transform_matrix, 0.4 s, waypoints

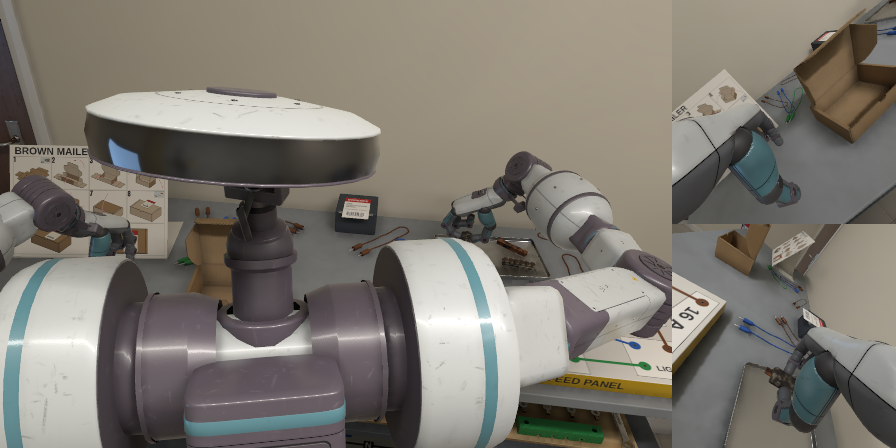R 764 -531 943, 8 -4 -100, 49 87 0, 11, tips 25 35 133, 26 78 135, 9 55 79. L 639 326 1005, 0 0 -100, -92 40 0, 49, tips 21 -10 153, 21 -105 155, 9 -54 93. Base. Camera -353 -10 1711, 84 -13 -53, -13 -99 3
right matrix: -0.870 0.486 0.083 0.764 0.484 0.874 -0.043 -0.531 -0.093 0.003 -0.996 0.943; gripper: 0.011; thumb: 0.025 0.035 0.133; index: 0.026 0.078 0.135; middle: 0.009 0.055 0.079
left matrix: -0.396 -0.918 0.000 0.639 -0.918 0.396 -0.004 0.326 0.003 -0.002 -1.000 1.005; gripper: 0.049; thumb: 0.021 -0.010 0.153; index: 0.021 -0.105 0.155; middle: 0.009 -0.054 0.093
base: 0.000 0.000 0.000

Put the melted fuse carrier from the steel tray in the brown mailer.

right matrix: -0.908 0.384 0.170 0.703 0.379 0.923 -0.062 -0.390 -0.181 0.008 -0.983 0.959; gripper: 0.000; thumb: 0.024 0.040 0.132; index: 0.027 0.073 0.133
left matrix: -0.396 -0.918 0.001 0.638 -0.918 0.396 -0.004 0.326 0.004 -0.002 -1.000 1.005; thumb: 0.021 -0.011 0.153
